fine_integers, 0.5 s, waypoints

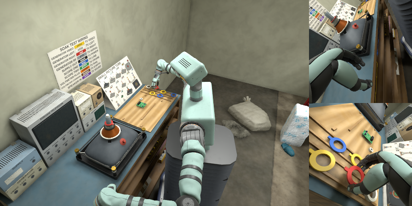R 356 -615 829, 0 0 -100, 45 89 0, 42, tips 13 12 105, 20 67 105, 6 66 105. L 378 464 954, -1 0 -100, -37 93 0, 36, tips 13 -15 104, 20 -63 106, 6 -64 105. Base. Camera 133 874 1868, 12 -77 -63, -99 -16 0
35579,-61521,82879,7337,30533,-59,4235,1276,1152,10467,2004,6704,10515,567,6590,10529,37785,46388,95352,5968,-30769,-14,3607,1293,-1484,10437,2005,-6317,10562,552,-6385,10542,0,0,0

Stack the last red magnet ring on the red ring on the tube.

35645,-61351,84853,7334,30538,-32,2735,1346,2105,10374,1933,6092,10450,570,6068,10430,37797,46380,95353,5968,-30767,-3,3607,1306,-1452,10440,2002,-6328,10561,549,-6391,10538,-2,2,0
